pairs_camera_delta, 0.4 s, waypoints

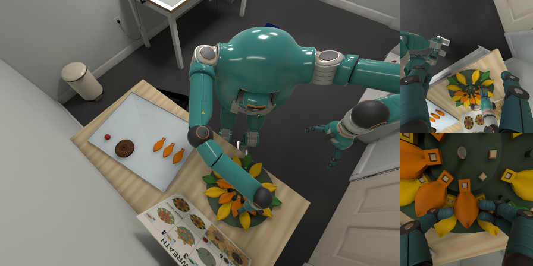R 228 332 838, 7 47 88, 89 -42 15, 41, tips 0 -30 130, 12 27 130, -12 28 131. L 439 53 674, 6 42 90, 24 87 -42, 126, tips 0 75 145, 12 -74 147, -12 -74 147. Base. Camera 1711, -5 -43 -90

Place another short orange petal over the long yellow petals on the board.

R: position x=+1 y=-3 z=-7 rotation rx=+1.3 ry=-0.8 rz=+0.3 grip=+4 thumb thumb_x=+0 thumb_y=-1 thumb_z=+0 index index_x=+0 index_y=+4 index_z=+0 middle middle_x=+0 middle_y=+3 middle_z=+0 | base forward=+0 left=+0 turn_left=+0.0
